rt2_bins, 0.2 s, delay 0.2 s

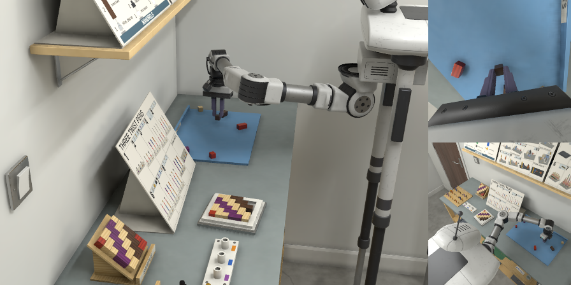R 742 -190 915, -1 1 -100, 99 -12 -1, 18. Base. Camera 394 1886 1780, 16 -89 -43, -98 -18 1

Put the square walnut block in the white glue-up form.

0 117 162 130 128 128 107 255 128 128 128
